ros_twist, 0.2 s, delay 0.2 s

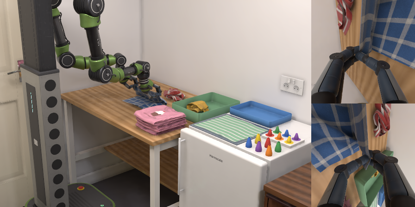R 590 -134 88, 73 0 -68, 68 0 73, 0, tips 0 4 141, 12 11 146, -12 12 146. L 591 110 90, 74 0 -68, -68 0 -74, 0, tips 0 -9 139, 12 -11 148, -12 -11 147. Base. Camera -1058 -2208 956, 58 74 -33, 78 -62 0

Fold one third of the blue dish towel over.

right_twist: {linear: {x: -0.001, y: -0.004, z: -0.001}, angular: {x: -0.02, y: 0.01, z: 0.02}}
right_gripper: {position: 0.000}
right_thumb: {thumb_x: 0.000, thumb_y: 0.000, thumb_z: 0.000}
right_index: {index_x: 0.000, index_y: 0.000, index_z: 0.000}
right_middle: {middle_x: 0.000, middle_y: 0.000, middle_z: 0.000}
left_twist: {linear: {x: -0.004, y: 0.002, z: -0.004}, angular: {x: -0.01, y: 0.00, z: -0.02}}
left_gripper: {position: 0.000}
left_thumb: {thumb_x: 0.000, thumb_y: 0.000, thumb_z: 0.000}
left_index: {index_x: 0.000, index_y: 0.000, index_z: 0.000}
left_middle: {middle_x: 0.000, middle_y: 0.000, middle_z: 0.000}
cmd_vel: {linear: {x: 0.000, y: 0.000}, angular: {z: 0.00}}
